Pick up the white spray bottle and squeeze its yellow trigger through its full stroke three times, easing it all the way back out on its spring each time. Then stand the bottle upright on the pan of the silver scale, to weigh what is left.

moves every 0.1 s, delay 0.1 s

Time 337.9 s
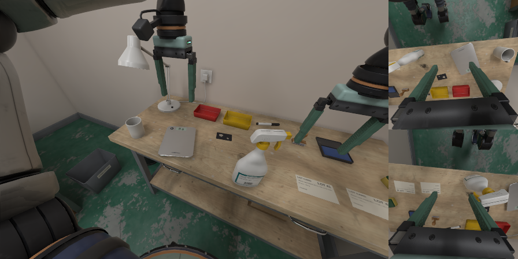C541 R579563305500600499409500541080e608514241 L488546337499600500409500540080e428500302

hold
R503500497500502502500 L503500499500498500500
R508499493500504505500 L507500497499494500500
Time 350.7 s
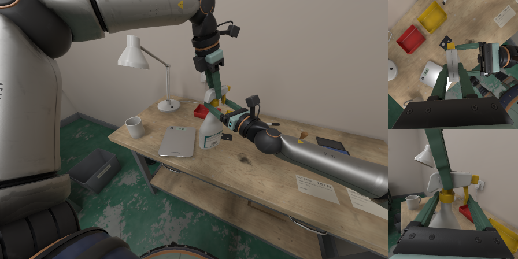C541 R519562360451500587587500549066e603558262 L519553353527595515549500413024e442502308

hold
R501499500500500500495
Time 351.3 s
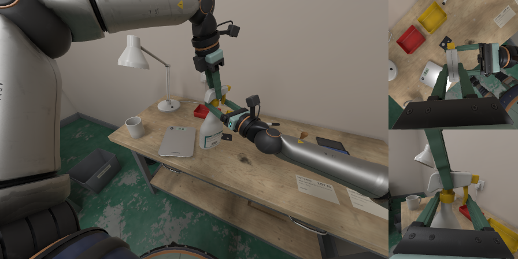C541 R519562360451500587587500549060e603558262 L519552353527595515549500413024e441502308

R497500498
hold
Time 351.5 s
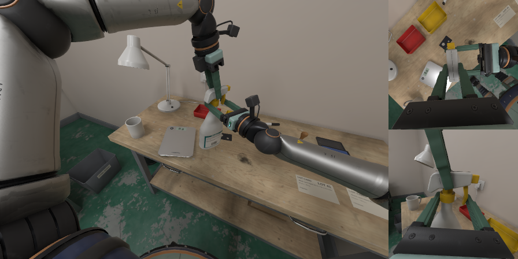C541 R519562360451500587587501549060e603558262 L519552353527595515549500413024e441502308

R498499498501500499490
R498499498501500499490
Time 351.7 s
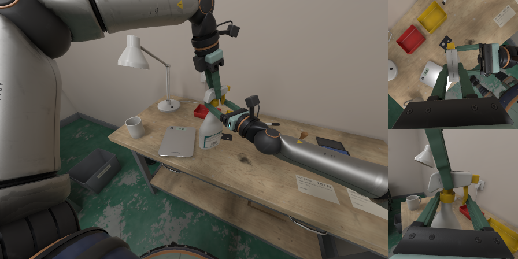C541 R519562360451500587587501549057e603558262 L519552353527595515549500413024e441502308

R499499499501500499490
R499499499500500499490
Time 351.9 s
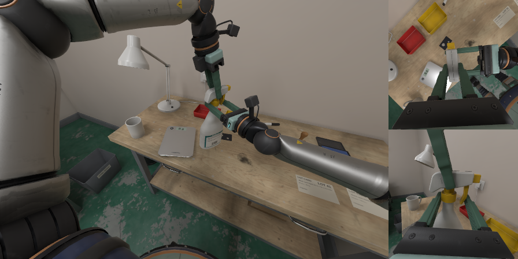C541 R519562360451500587587501549051e603558262 L519552353528595516549500413024e441502308

R500500499500500499490
hold
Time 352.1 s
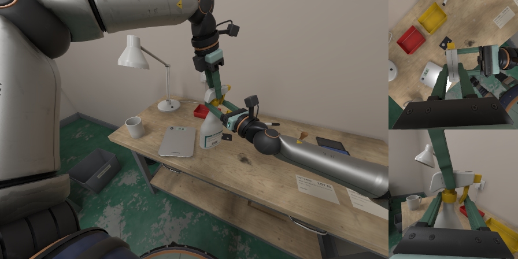C541 R518562360451501587587501549051e603558262 L519552353528595515549500413024e441503308

hold
R501499500501500499510
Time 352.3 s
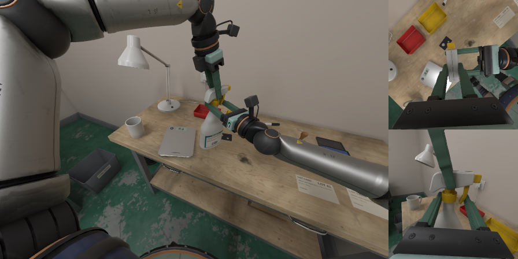C541 R518562360451501587587501549051e603558262 L519552353528595515549500413024e441503308

R501499500501500499506
R499499499
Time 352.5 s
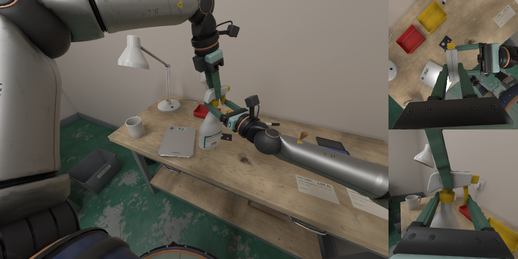C541 R519562360452500587587500548063e603558262 L519553353526595515549500413024e441502308

R500499500
R501499500
